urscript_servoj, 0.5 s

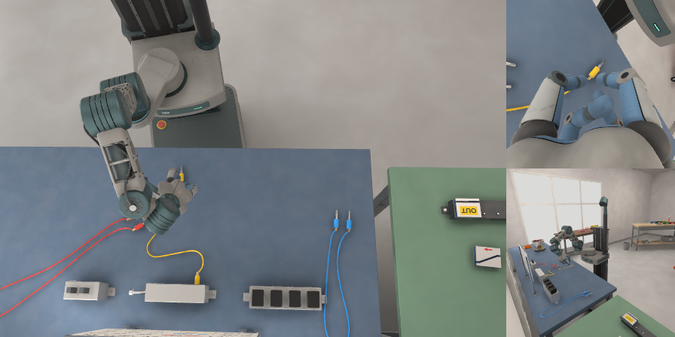R joints 33 -39 30 97 -36 81 -46, 457 9 60, -52 3 -86, 5 100 0, 21, tips 0 -20 157, 27 0 158, 0 20 157, 24 0 99. Torso joints 552. Base. Camera 833 244 1292, -31 0 -95, 16 99 -5
servoj([0.5674, -0.6879, 0.5272, 1.7015, -0.6287, 1.4220, -0.7996])
rq_move(222)
set_thumb([0.000, -0.020, 0.157])
set_index([0.027, 0.000, 0.158])
set_middle([0.000, 0.020, 0.157])
set_ring([0.024, 0.000, 0.099])
set_torso([0.552])
set_base([0.000, 0.000, 0.0000])

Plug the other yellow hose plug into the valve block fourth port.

servoj([0.5742, -0.6979, 0.5617, 1.7530, -0.6281, 1.3908, -0.7958])
set_middle([0.000, 0.021, 0.158])
set_base([0.000, 0.000, -0.0003])
